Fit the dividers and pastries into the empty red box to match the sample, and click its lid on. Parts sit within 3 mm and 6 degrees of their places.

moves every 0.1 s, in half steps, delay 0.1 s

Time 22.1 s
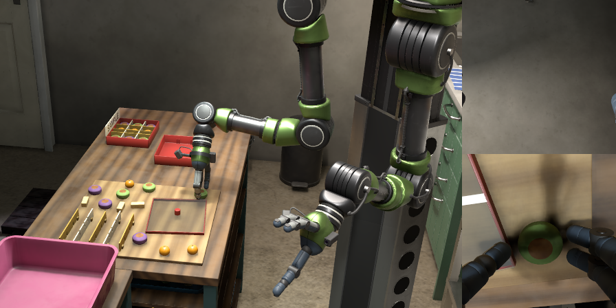C527 R484745678500600500516500599049t500466646i512532646m488532646e569687670 L531671488436500423500600500126t500575645i512426647m488426647e618687592

R502494500
R502488500
R502482500
R500480500
R500482500
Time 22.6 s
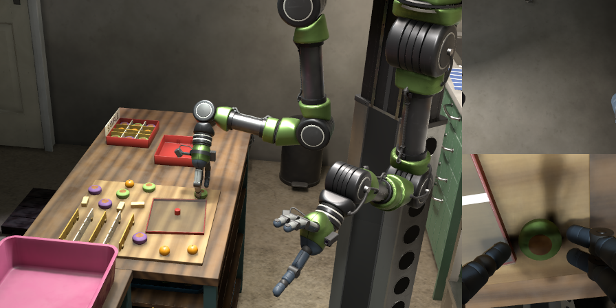C527 R485743678500600500516500599049t500466646i512532646m488532646e570687670 L531671488436500423500600500126t500575645i512426647m488426647e618687592

R502486500
R502492502
hold
hold
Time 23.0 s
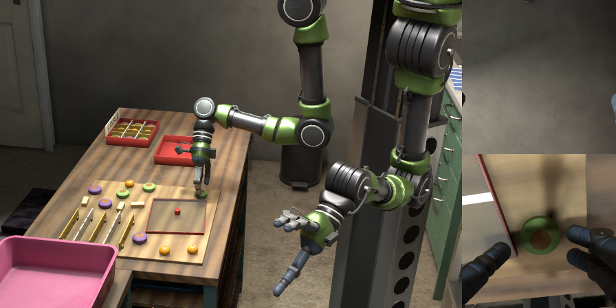C527 R485741678500600500516500599049t500466646i512532646m488532646e570687670 L531671488436500423500600500126t500575645i512426647m488426647e618687592

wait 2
R502504500
R502508500
R502512500
R502514500
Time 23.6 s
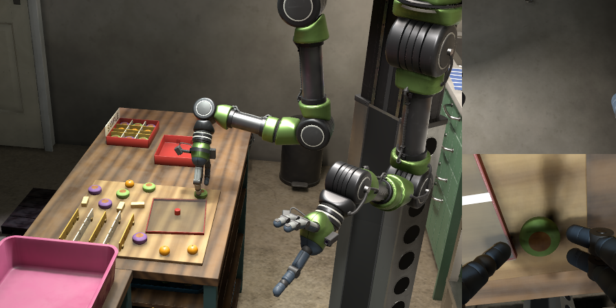C527 R484742678500600500516500599049t500466646i512532646m488532646e570687670 L531671488436500423500600500126t500575645i512426647m488426647e618687592

R502514500
R500514500
R500514500
R500514500
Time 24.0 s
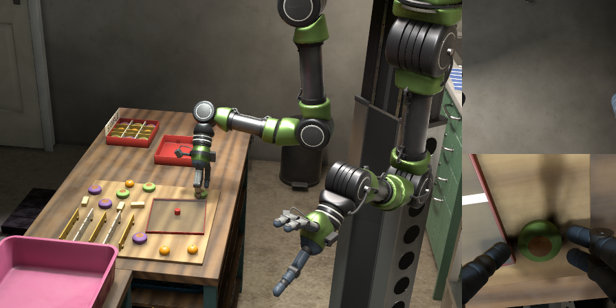C527 R484745678500600500516500599049t500466646i512532646m488532646e570687670 L531671488436500423500600500126t500575645i512426647m488426647e618687592

R502514500
R502498502
R502498502
hold
